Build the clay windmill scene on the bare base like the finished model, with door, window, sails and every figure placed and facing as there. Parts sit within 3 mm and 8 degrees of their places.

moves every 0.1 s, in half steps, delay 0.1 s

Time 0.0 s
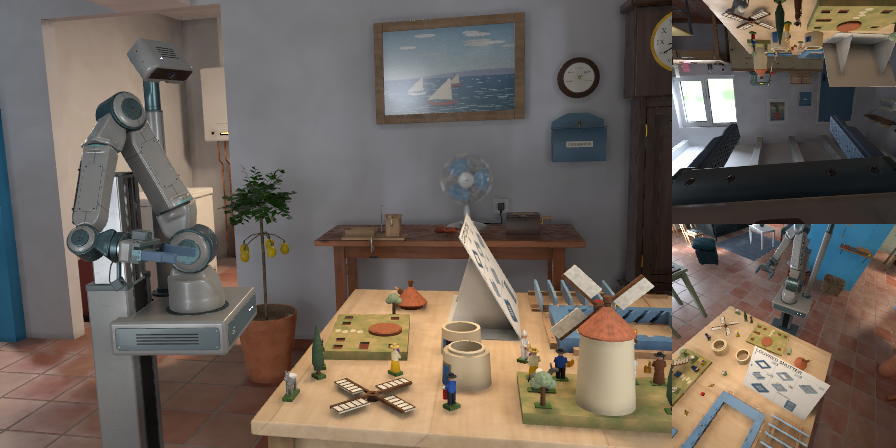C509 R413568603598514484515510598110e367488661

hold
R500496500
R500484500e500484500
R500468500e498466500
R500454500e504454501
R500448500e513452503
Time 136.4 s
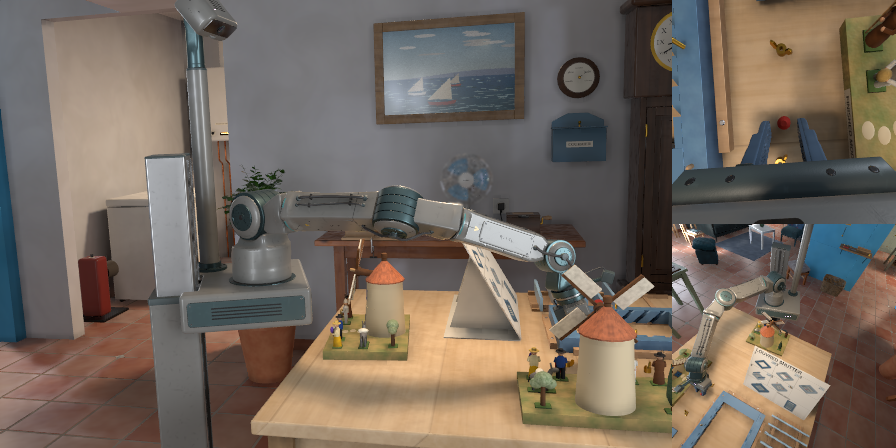C509 R636629579536593491474500403032e531547587

R505526497e512506522
Re507504511
R500502500
hold
R500500500500500500468
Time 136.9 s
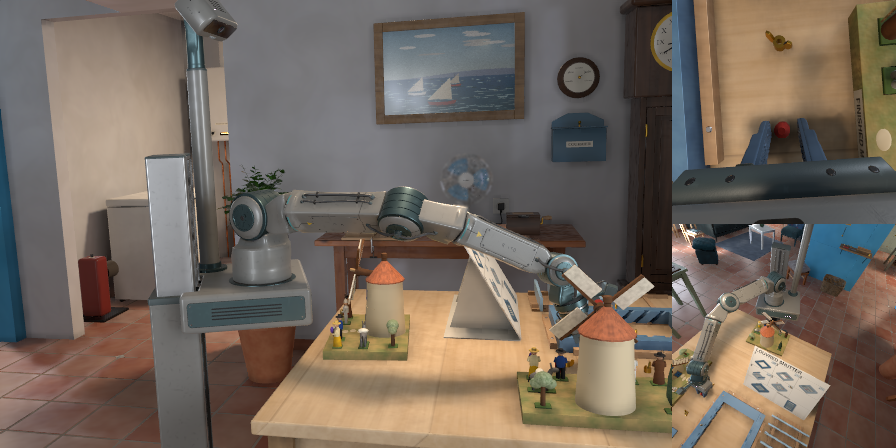C509 R637635579536593491475500403032e534548592

hold
hold
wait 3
R500486500
R498470500
R492450502
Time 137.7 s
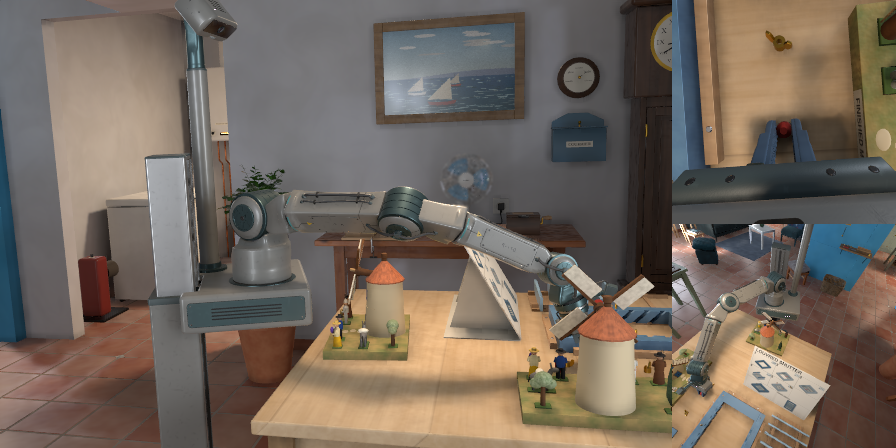C509 R637634579536593491475500403017e534548592

R481438505
R465418509
R452404514e454402466
R444392516
R440390515
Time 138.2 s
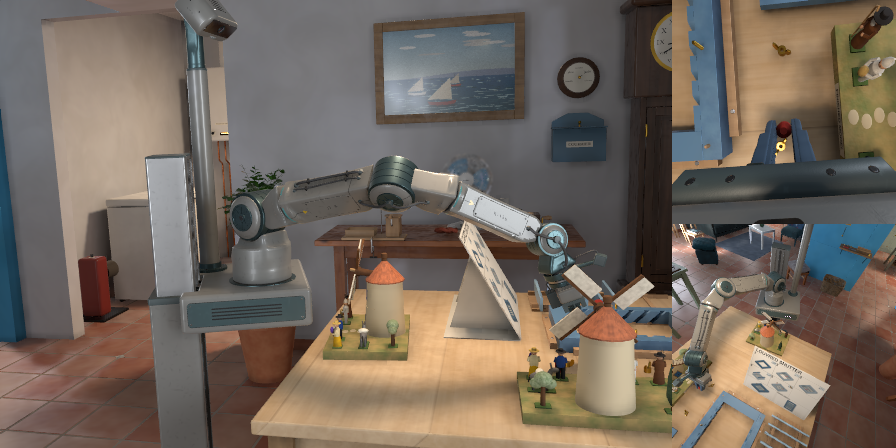C509 R630615581537593491475500403017e527529586

R438390518e438412474
R438390518e434422477
R440388517
R438388518
R438388518
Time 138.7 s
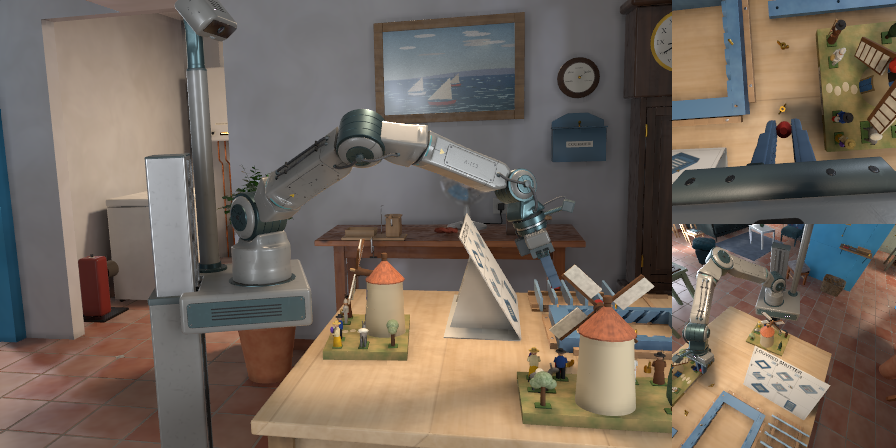C509 R615586585537593491475500403017e511505581

R440392515
R448402515
R456416515
R469440510
R481462505
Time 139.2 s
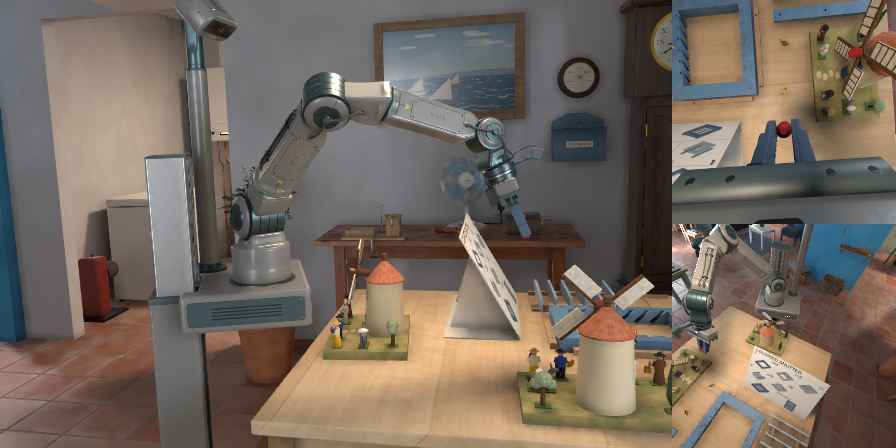C509 R600560590537593491475500403017e494487584

R492482502
hold
R500500500
hold
hold
B495500504
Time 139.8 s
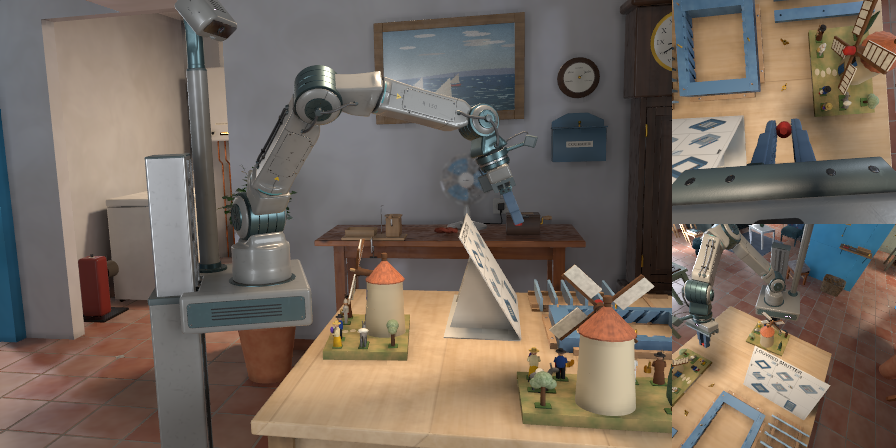C509 R597555591536593491475501403017e491484584

B486500511
B475500520
B465499527
R499498502 B456499534
B448498540
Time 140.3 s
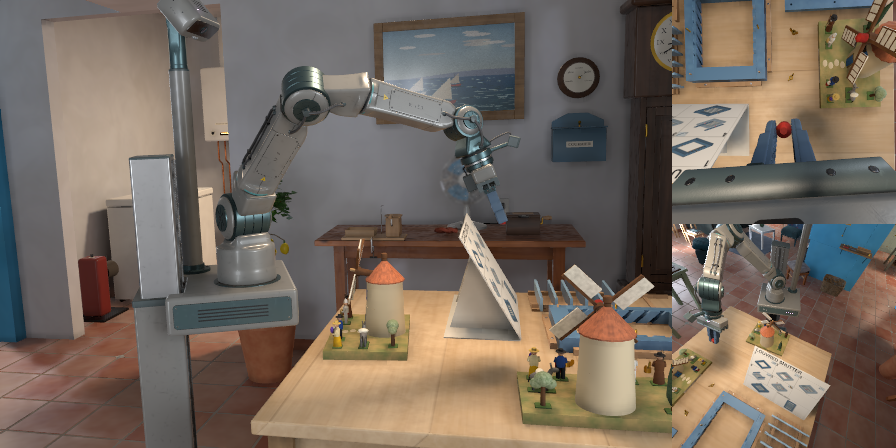C509 R589555600537593493481501402017e484484586

B441498544
B436497548
B433497551
B431497553
B431497552
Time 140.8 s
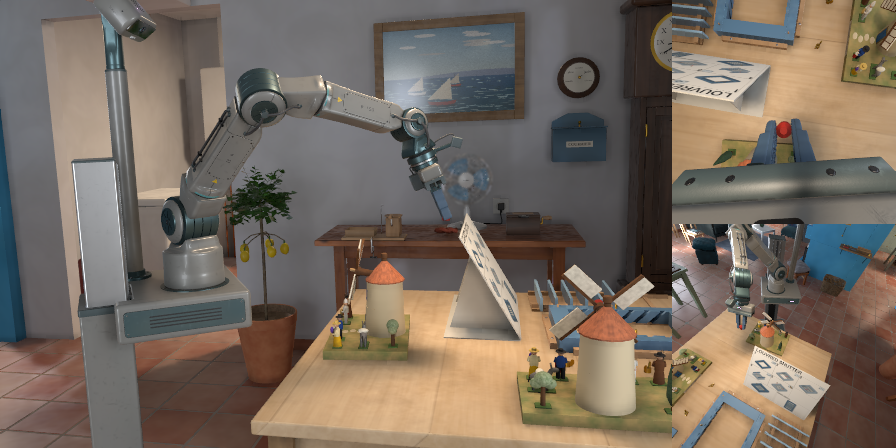C509 R561555621537593500498500400017e461484589

B432497552
R500500500 B435497550
B439497547
B445497542
B452498536
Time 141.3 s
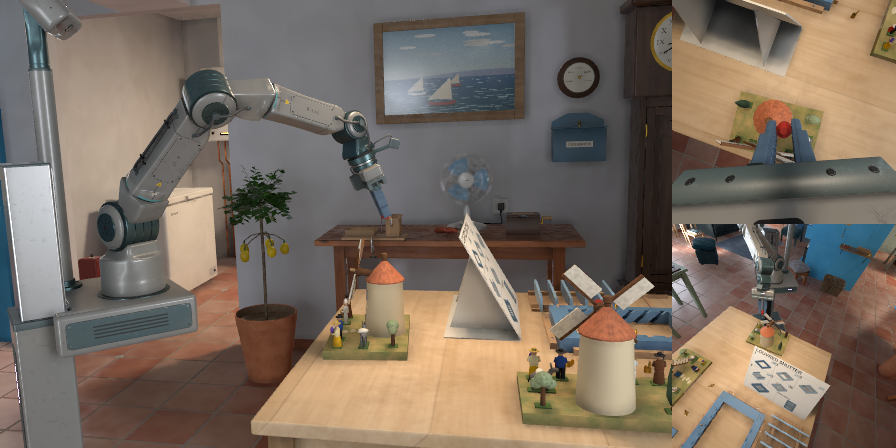C509 R527554637537593507517500401017e435484588

B461498528
B470499521
R502502500 B480499514
B490499506
hold
